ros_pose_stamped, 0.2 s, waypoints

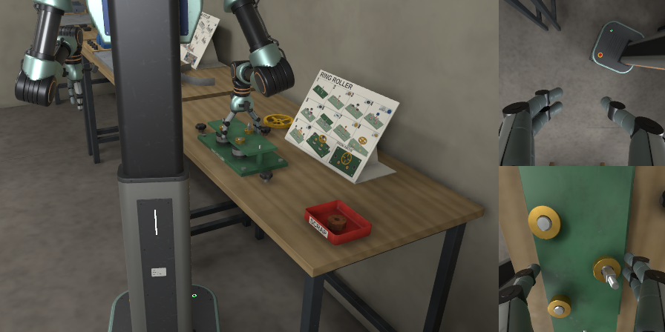R 219 -304 938, 1 0 -100, 37 -93 0, 123, tips 0 -71 145, 12 69 147, -12 69 147. L 283 271 1041, 0 0 -100, -95 -33 0, 55, tips 0 37 145, 12 -35 147, -12 -36 147. Base. Camera -1536 -80 1687, 88 -13 -45, -13 -99 3
right_pose: {position: {x: 0.2187, y: -0.3044, z: 0.9384}, orientation: {x: 0.982, y: 0.189, z: 0.003, w: 0.000}}
right_gripper: {position: 0.1227}
right_thumb: {thumb_x: 0.0000, thumb_y: -0.0710, thumb_z: 0.1452}
right_index: {index_x: 0.0115, index_y: 0.0689, index_z: 0.1466}
right_middle: {middle_x: -0.0115, middle_y: 0.0687, middle_z: 0.1467}
left_pose: {position: {x: 0.2833, y: 0.2714, z: 1.0407}, orientation: {x: -0.815, y: 0.580, z: -0.001, w: 0.001}}
left_gripper: {position: 0.0554}
left_thumb: {thumb_x: 0.0000, thumb_y: 0.0367, thumb_z: 0.1453}
left_index: {index_x: 0.0115, index_y: -0.0355, index_z: 0.1467}
left_middle: {middle_x: -0.0115, middle_y: -0.0360, middle_z: 0.1466}
base: {forward: 0.0000, left: 0.0000, turn_left: 0.000}

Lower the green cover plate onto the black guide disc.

right_pose: {position: {x: 0.2182, y: -0.3048, z: 0.9382}, orientation: {x: 0.982, y: 0.189, z: 0.003, w: 0.000}}
right_gripper: {position: 0.1258}
right_thumb: {thumb_x: 0.0000, thumb_y: -0.0761, thumb_z: 0.1452}
right_index: {index_x: 0.0115, index_y: 0.0739, index_z: 0.1466}
right_middle: {middle_x: -0.0115, middle_y: 0.0733, middle_z: 0.1467}
left_pose: {position: {x: 0.2832, y: 0.2708, z: 1.0412}, orientation: {x: -0.814, y: 0.580, z: -0.001, w: 0.001}}
left_gripper: {position: 0.0563}
left_thumb: {thumb_x: 0.0000, thumb_y: 0.0376, thumb_z: 0.1453}
left_index: {index_x: 0.0115, index_y: -0.0364, index_z: 0.1467}
left_middle: {middle_x: -0.0115, middle_y: -0.0363, middle_z: 0.1466}
base: {forward: 0.0000, left: 0.0001, turn_left: 0.000}
